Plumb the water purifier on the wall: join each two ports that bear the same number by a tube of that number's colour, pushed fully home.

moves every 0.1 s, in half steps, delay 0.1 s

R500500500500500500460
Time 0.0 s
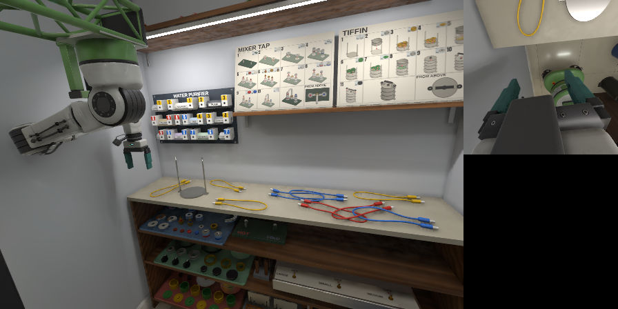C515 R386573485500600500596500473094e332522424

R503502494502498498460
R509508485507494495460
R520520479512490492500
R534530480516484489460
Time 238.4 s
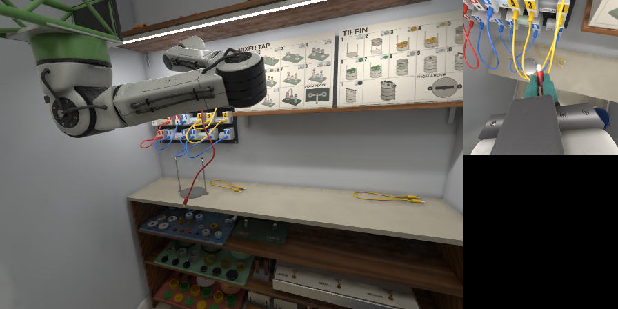C515 R469509474499581558600500501014e505492367

hold
hold
hold
hold
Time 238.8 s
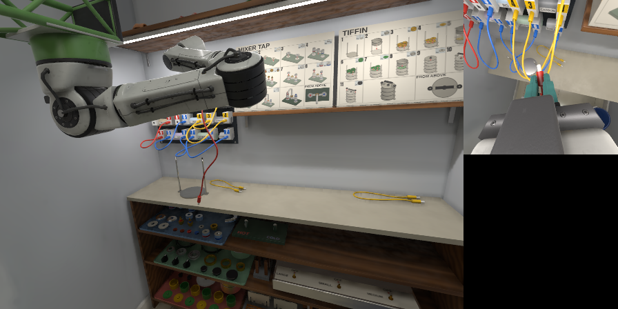C515 R469509474499581558600500501014e505492367

hold
hold
hold
hold
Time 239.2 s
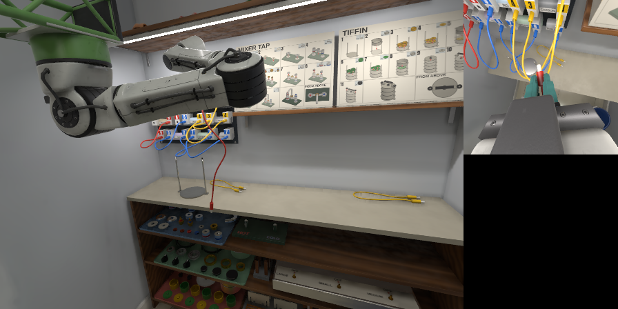C515 R469509474499581558600500501014e505492367

hold
hold
hold
hold
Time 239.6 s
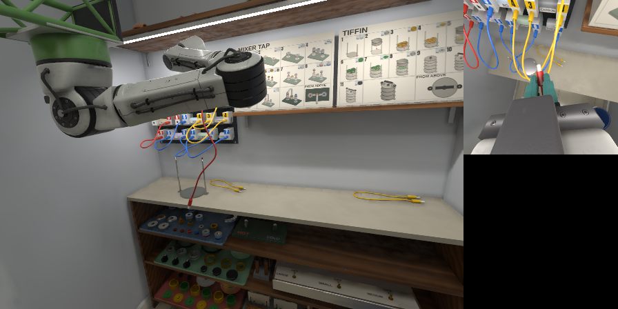C515 R469509474499581558600500501014e505492367

hold
hold
hold
hold
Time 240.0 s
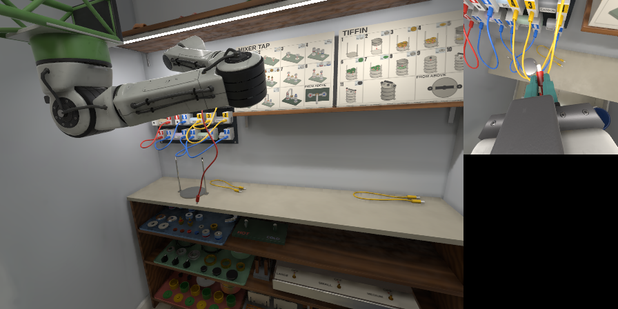C515 R469509474499581558600500501014e505492367

hold
hold
hold
hold
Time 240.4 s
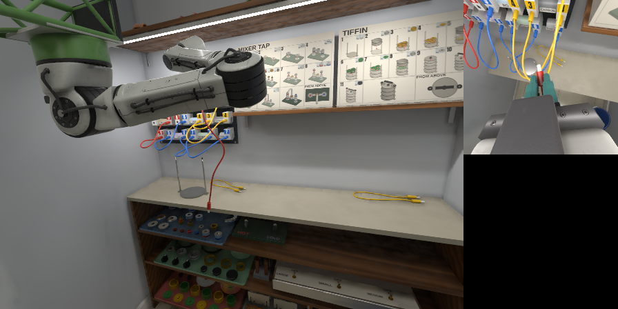C515 R469509474499581558600500501014e505492367

hold
hold
hold
hold
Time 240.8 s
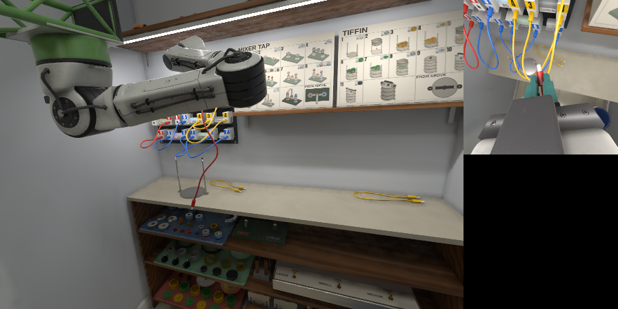C515 R469509474499581558600500501014e505492367

hold
hold
hold
hold
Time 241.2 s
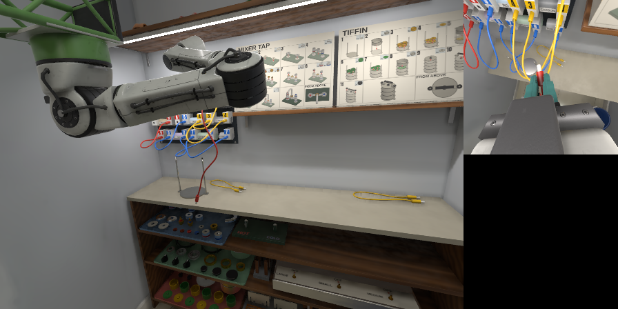C515 R469509474499581558600500501014e505492367

hold
hold
hold
hold
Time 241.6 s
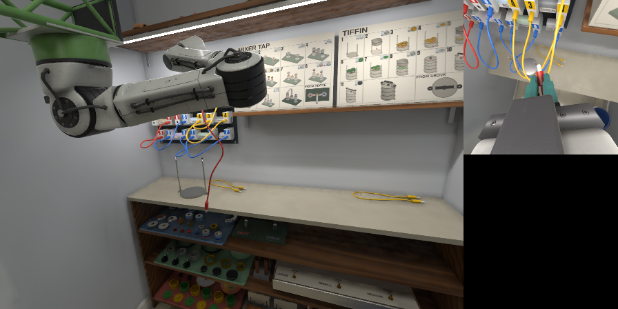C515 R469509474499581558600500501014e505492367

hold
hold
hold
hold
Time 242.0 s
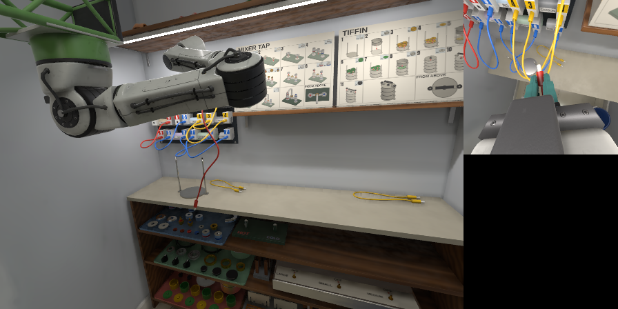C515 R469509474499581558600500501014e505492367

hold
hold
hold
hold
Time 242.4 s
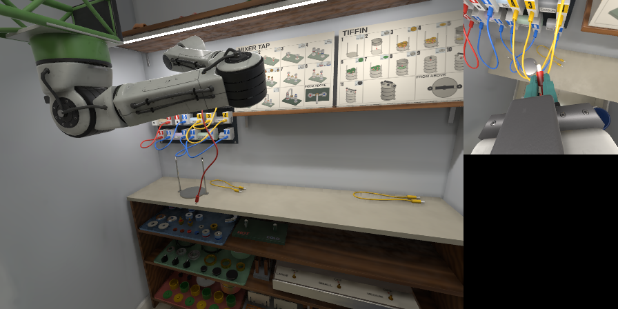C515 R469509474499581558600500501014e505492367

hold
hold
hold
R477502516500506500500
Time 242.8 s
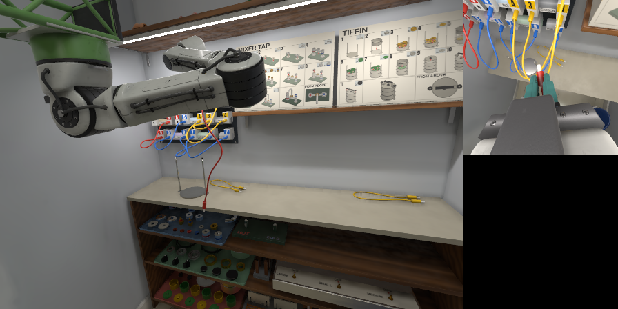C515 R469509474499581558600500501014e505492367

R449506535500510500500
R425508553500514500500
R413508563500518500500e491450612
R404508567500518500500e478444628
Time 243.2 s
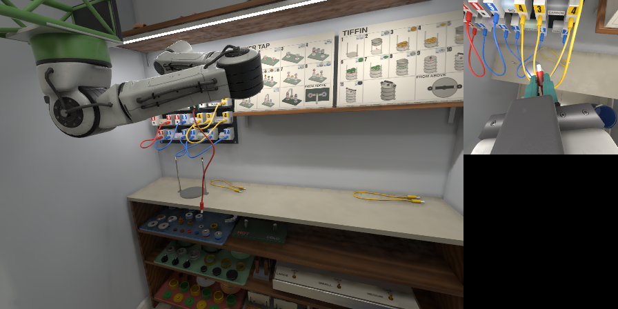C515 R457510482504581558600501492014e505488379

R402506567500518500500e467448634
R404502567500518500500e454454636
R405498570500516500500e443458632
R409496572500516500500e432462625
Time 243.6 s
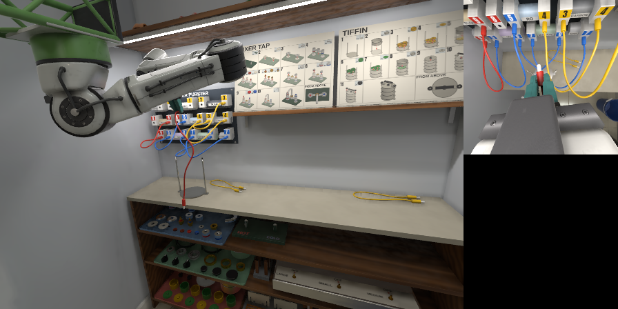C515 R436511496512581557598500479014e498477407

R413494575502516500500e425468616
R426492578502514500500e428484602
R445492575500510500500e438518592
R462498572500508500500e449530576
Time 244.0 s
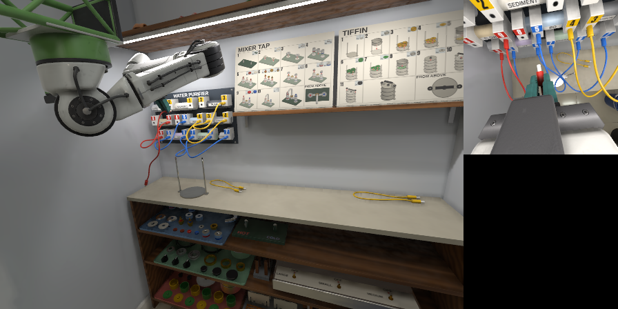C515 R419510513518581555595500468014e482470432

R475508569500506500500e454522559
R486520563e466516540
R494534556502502500500
R502548545
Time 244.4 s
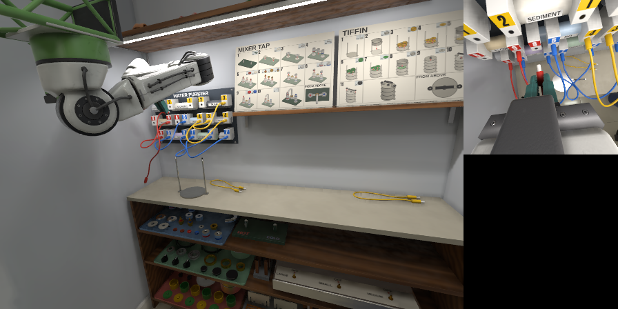C515 R414513527521582554594500465014e472475445

R509556536
R516552534
R518542532e499524508
R515530527e497512506
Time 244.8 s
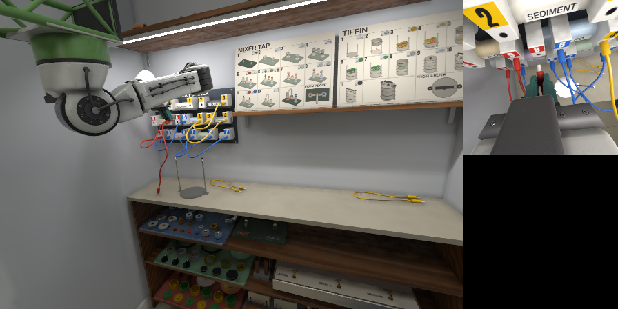C515 R416524535521581554593500464014e470483449

R512516521e497512506
R506506509e497506504
R502502502
hold
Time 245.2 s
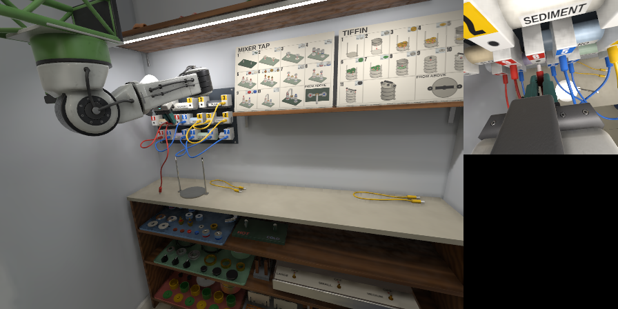C515 R418528539521581554593500464014e470485450

hold
hold
hold
hold
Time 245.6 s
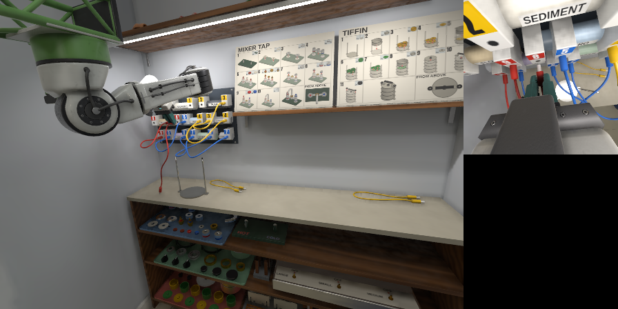C515 R418528539521581555593500464014e470485450

hold
hold
R498498500
hold
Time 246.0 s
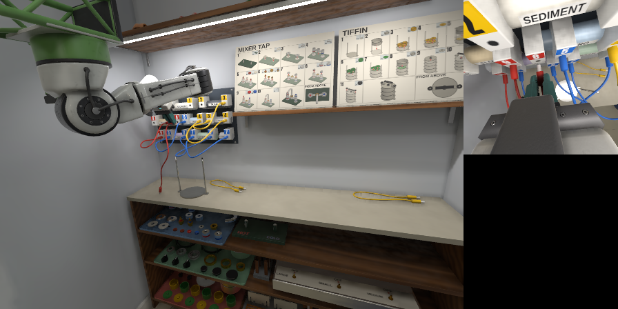C515 R418528539521581555593500464014e470485450

hold
hold
R501496504
R504496509
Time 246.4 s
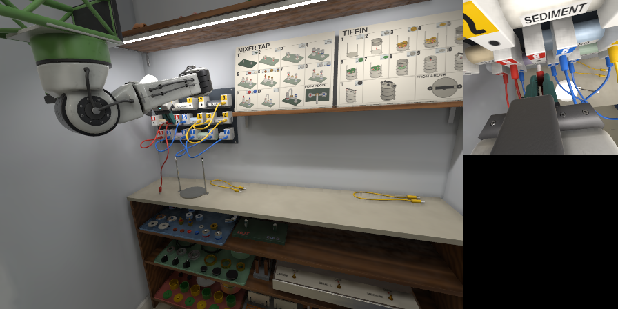C515 R418528539521581555593500464014e470485450

R506498513
R507500516
R507498518
R508498520
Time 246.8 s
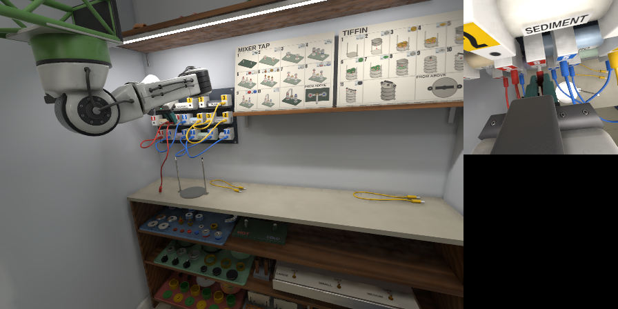C515 R419527542521581554593500464014e469486451

R512498525500500500500
R514498525500500500500
R517498528
R519498530504500499500
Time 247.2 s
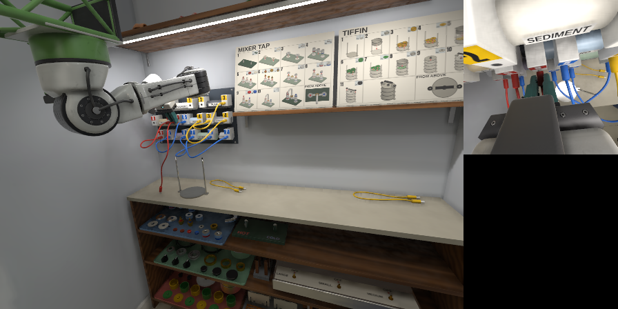C515 R420527544520584551593499464014e467486452

R517498530
R514496521
R506496513511500498500e505498497
R499498504513500496500e510496492
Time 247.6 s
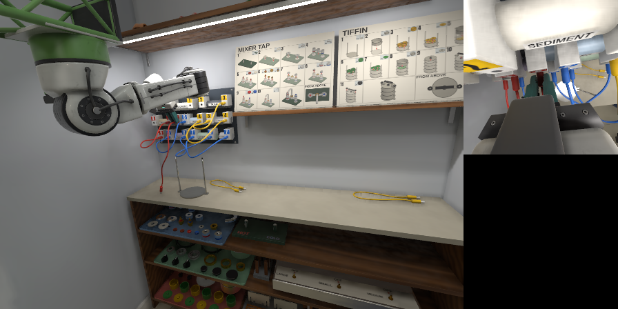C515 R420527544519584550594499465014e467486452

hold
R499498504
hold
hold
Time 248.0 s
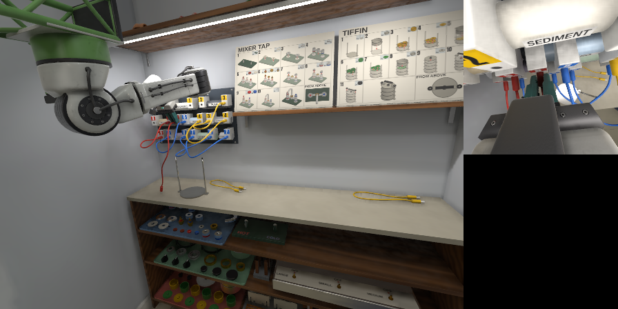C515 R420527544521582553593500464014e468485452

R500500500500500500500
hold
hold
hold
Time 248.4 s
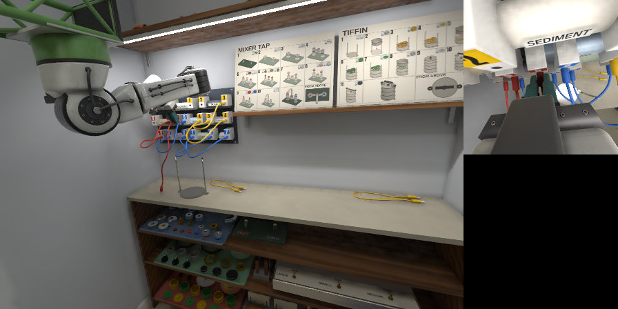C515 R420527544521582553593500464014e468485452

R498500500500500500510
R498500500500500500507
hold
hold
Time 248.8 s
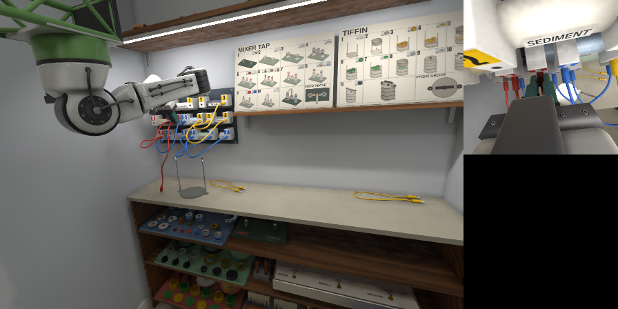C515 R420527544521582553593500464014e468485452

hold
hold
R499490494500498498512
R492466478495494493500
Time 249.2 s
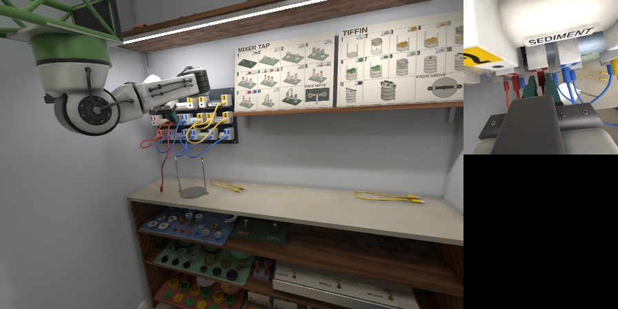C515 R419527544521582553593500465021e467485452

R484454464488484486500
R476464453482470476500
R476486445477462471500e491456492
R475506436476458467500e494462491
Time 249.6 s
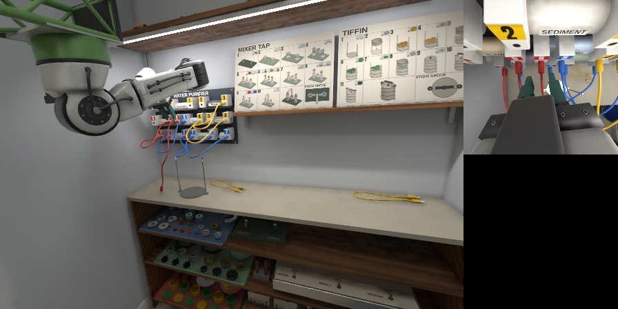C515 R416520536523584549597484481033e467479451

R475522428476456467500e495474493
R474536420476456467500e497480493
R471546415476456467500
R468554411476456467500
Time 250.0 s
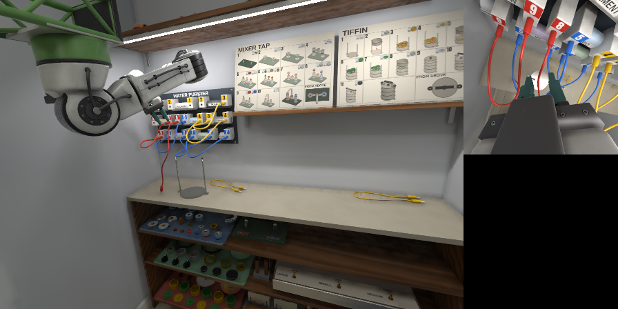C515 R410527518531585543588458521033e466472449

R468560411476456467500
R468568412478458467500e476500518
R466576420478458467500e462504527
R466584433478456467500e454518536
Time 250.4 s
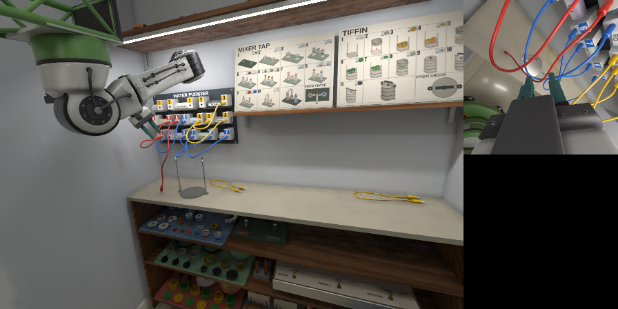C515 R403542499539583541563444554033e461472452

R469594449476456465500e447534545
R473602470476458465500e438546549
R473606491478458467500e436552547
R476608510478456467500e435560543
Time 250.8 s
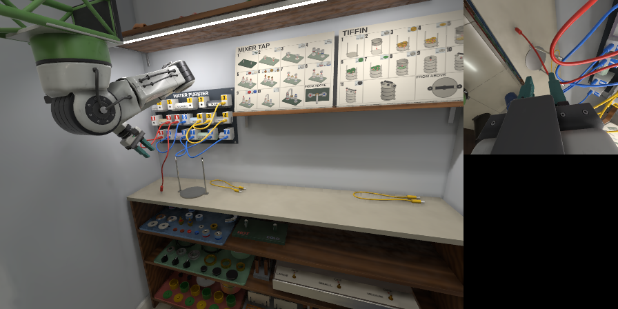C515 R397563492547578541527443578033e448481462

R476610522478456467500e434562538
R472608529477456469500e429562533
R470604531477454469500e428560527
R469600533477454469500e429560521
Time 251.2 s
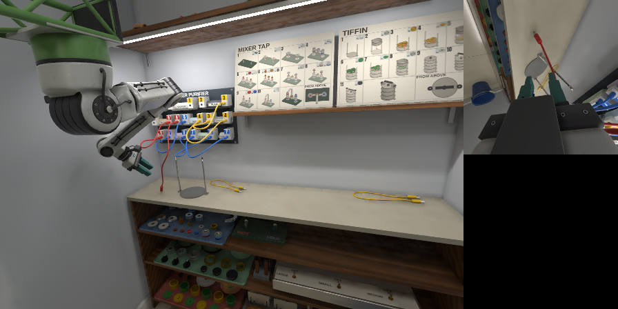C515 R392584497551574544491454588033e436491468

R471596535479456470500
R475588536481458472500e471598503
R483574534484464479500e503608493
R502550531490476486500e521580488
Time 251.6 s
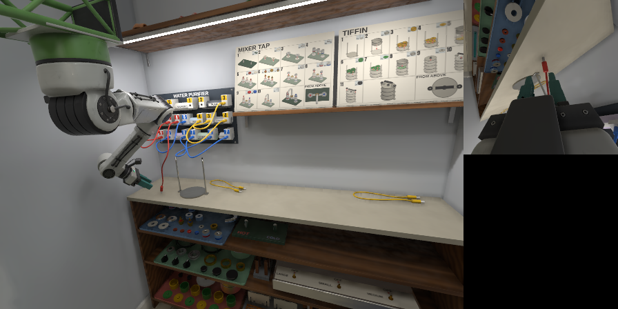C515 R387604504552570549454474585033e424507470

R510526524497488493500e520546490
R508510512e513520494
R504502503500498500500e509506498
R500498500e504500499
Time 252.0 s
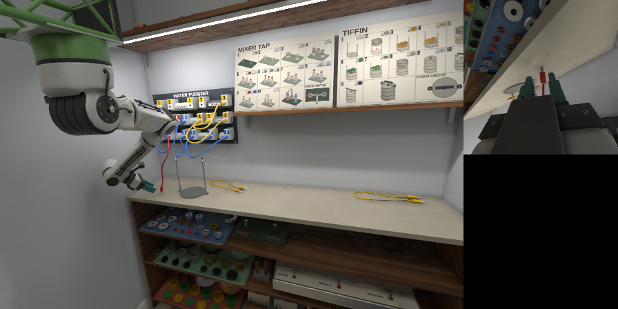C515 R388609508551568552446479581033e427519469

Re500500500
hold
hold
hold
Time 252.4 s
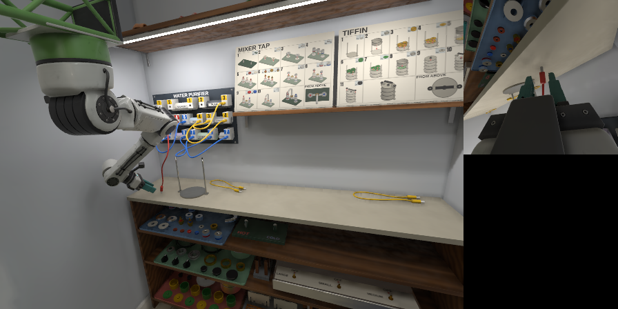C515 R388609508551568552446479581033e427519469

hold
hold
R502500500
hold
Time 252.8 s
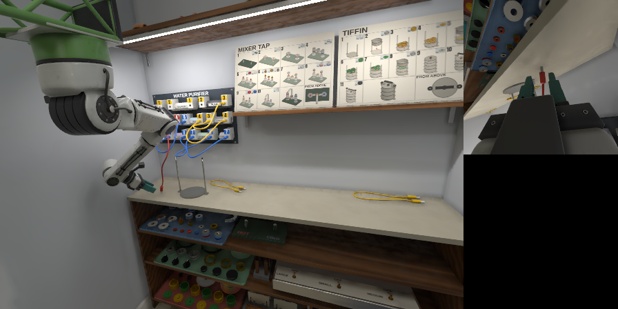C515 R388609508551568552446479581033e427519469

hold
hold
R514504511502502502500
R527508519506502503500e528516491
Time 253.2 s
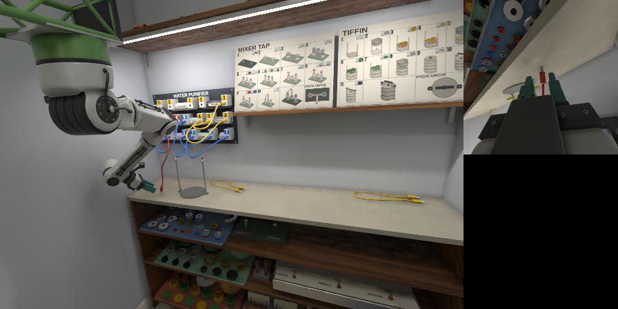C515 R388609509551569552446478581033e427519469

R534510525506502503500e537528487
R534510525506502503500e533524488
R528508522e524516490
R520506514e518514491
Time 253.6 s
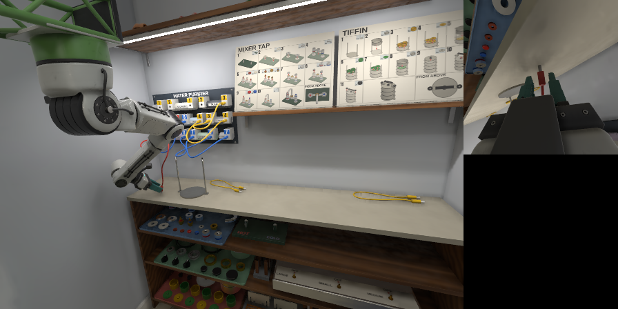C515 R395612514551568553448474582033e434523466

Re511510494
hold
R500498500
R500498500500500500467
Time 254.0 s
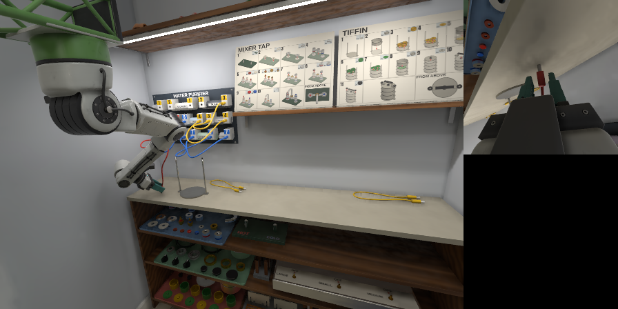C515 R397612515550568554448474581033e436525465

hold
hold
hold
hold
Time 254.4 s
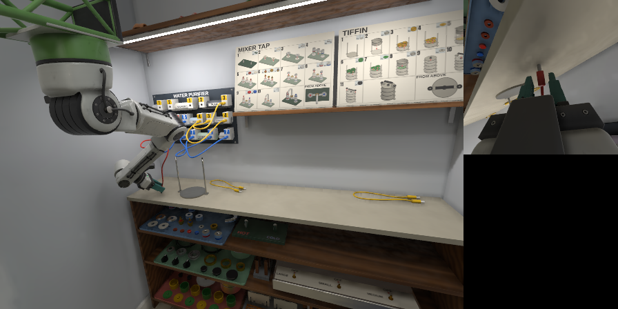C515 R397612515550568554448474582031e436525465

R500500500
hold
hold
hold
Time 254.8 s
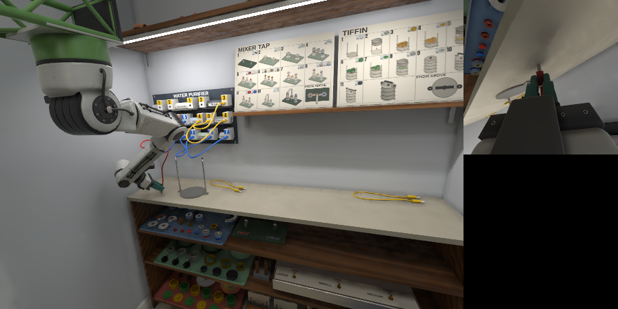C515 R397612515550568554448474582014e436525465

hold
R493488493512506500500
R485476485526512505500
R481480482537522511500
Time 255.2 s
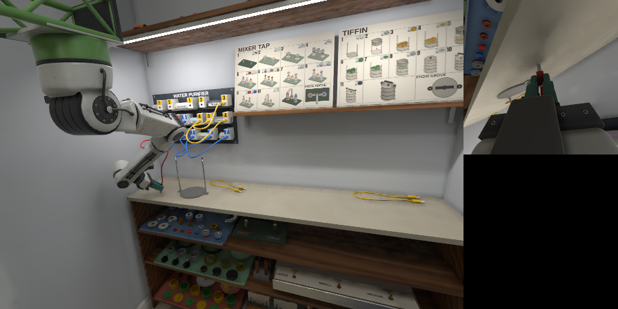C515 R396611514551565556451469581014e436526465

R482490486543528518500
R479492490544532527500
R475486493540534534500e492536488
R470476496533534541500
